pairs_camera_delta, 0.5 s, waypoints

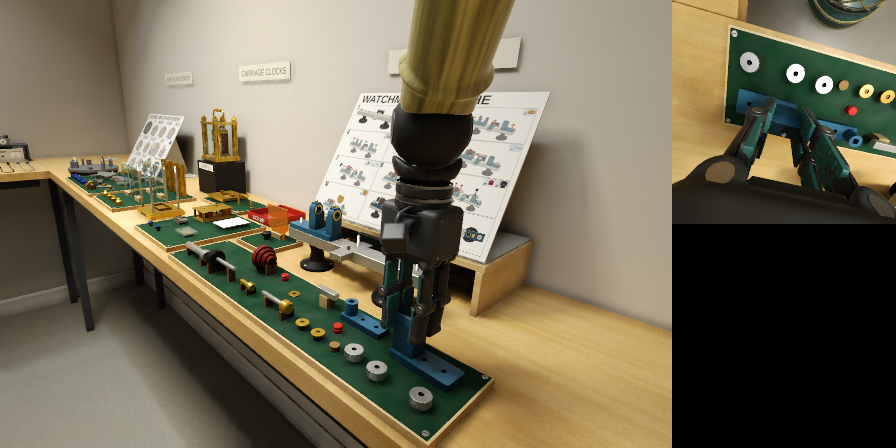R 94 117 480, -3 96 29, -65 -24 72, 31. Base. Camera 305, 3 -96 -29

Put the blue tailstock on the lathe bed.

position x=+0 y=-12 z=+3 grip=-31
